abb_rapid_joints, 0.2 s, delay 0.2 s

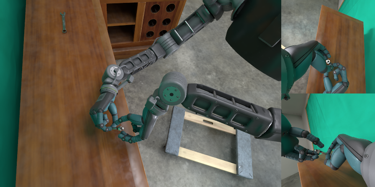R joints 38 13 -14 67 -85 39 153, 736 -96 1056, 26 87 -42, 82 3 58, 0, tips 18 35 106, 20 50 107, 6 45 63, -10 43 56. L joints 90 5 -90 64 -117 73 -8, 706 -78 1084, 57 -60 -56, -12 -74 67, 30, tips 16 -25 124, 23 -69 125, 6 -69 125, -10 -40 66. Torso joints 379. Base. Camera 827 66 1629, -40 -33 -85, -78 62 13
T_ROB_R: MoveAbsJ [37.9,12.7,-13.8,67.1,-85.1,39.3,153.1], vmax, fine, tool0;
T_ROB_R: g_MoveTo 0.0;
T_ROB_R: Set_thumb [17.9,35.0,105.8];
T_ROB_R: Set_index [19.6,50.2,106.8];
T_ROB_R: Set_middle [6.5,44.6,62.6];
T_ROB_R: Set_ring [-10.0,43.1,56.1];
T_ROB_L: MoveAbsJ [90.4,4.7,-90.1,64.2,-116.9,72.8,-8.5], vmax, fine, tool0;
T_ROB_L: g_MoveTo 29.6;
T_ROB_L: Set_thumb [15.6,-24.8,123.7];
T_ROB_L: Set_index [23.5,-69.2,125.1];
T_ROB_L: Set_middle [6.4,-69.5,124.9];
T_ROB_L: Set_ring [-9.9,-40.4,65.7];
Set_torso [379.3];
Set_base [0.0,0.0,0.0];

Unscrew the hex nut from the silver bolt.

T_ROB_R: MoveAbsJ [37.9,12.7,-13.8,67.1,-85.0,39.3,152.9], vmax, fine, tool0;
T_ROB_R: Set_thumb [21.4,54.1,95.7];
T_ROB_R: Set_index [24.4,30.6,88.2];
T_ROB_R: Set_middle [6.4,44.1,62.8];
T_ROB_L: MoveAbsJ [91.9,6.4,-95.6,70.6,-125.8,69.7,-12.0], vmax, fine, tool0;
T_ROB_L: Set_thumb [15.5,-24.0,124.2];
T_ROB_L: Set_index [23.4,-69.6,125.2];
T_ROB_L: Set_middle [6.4,-69.4,124.9];
T_ROB_L: Set_ring [-9.9,-40.4,65.8];
Set_base [-0.1,0.0,0.0];
